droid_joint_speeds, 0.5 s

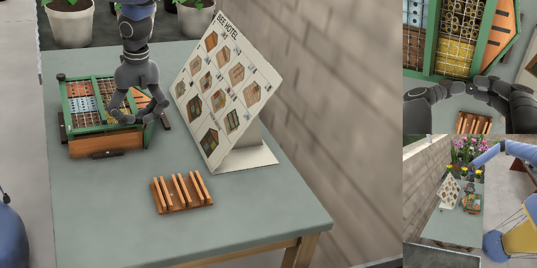R joints 79 71 -104 109 -68 -11 125, 600 -523 89, 1 0 -100, 100 1 1, 13, tips 0 -19 158, 15 15 159, -15 17 160. Torso joints 906. Base. Camera 281 -1409 754, 40 69 -60, 89 -45 7

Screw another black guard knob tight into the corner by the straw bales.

[-0.01, 0.01, 0.01, 0.01, 0.01, -0.01, 0.42, 1.00, 0.000, 0.000, 0.000, 0.000, 0.000, 0.000, 0.000, -0.002, 0.000, 0.000, 0.000, 0.000, 0.000]
